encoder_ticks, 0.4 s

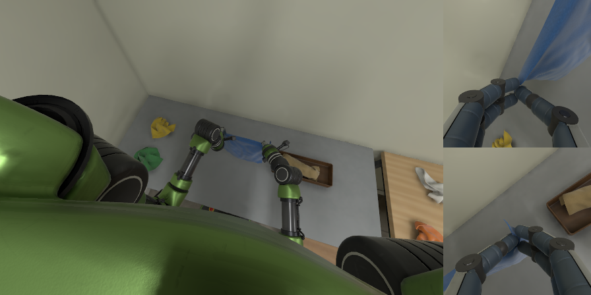R joints -14 -23 123 36 -40 105, 475 -103 1095, 64 1 -77, -38 -87 -32, 0, tips 0 -7 146, 12 6 148, -12 7 147. L joints -12 -12 124 11 -103 30, 473 137 1095, 70 0 -71, -67 -34 -66, 0, tips 0 6 146, 12 -6 147, -12 -5 147. Torso joints 840. Base. Head 18 66. Camera 89 18 1823, 39 13 -91, 30 -95 0
1891,1784,3449,2453,1596,3242,0,0,-7,146,12,6,148,-12,7,147,1910,1908,3462,2176,881,2394,0,0,6,146,12,-6,147,-12,-5,147,840,0,0,2048,2250,2795

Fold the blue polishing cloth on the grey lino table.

1900,1807,3416,2460,1601,3227,0,0,4,141,12,-4,143,-12,1,144,1920,1927,3429,2175,894,2385,0,0,-4,142,12,1,144,-12,3,144,840,0,0,2048,2250,2795
